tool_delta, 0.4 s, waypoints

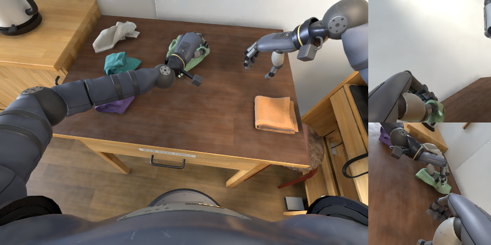R 229 414 403, 0 100 0, -77 0 64, 50, tips 15 14 124, 21 79 125, 4 79 125, -12 80 122, -27 82 110. L 73 451 549, 51 61 61, -23 78 -59, 0, tips 16 -40 125, 22 -53 126, 4 -50 125, -12 -47 122, -27 -49 109. Base. Head 0 62. Camera 1347, 0 88 47, 100 0 0

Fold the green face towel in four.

R499500501500500500501t500500500i500500500m500500500r500499500l500500500 L513467463495524517500t504464481i496522490m501508495r500500500l500499500 B500500500
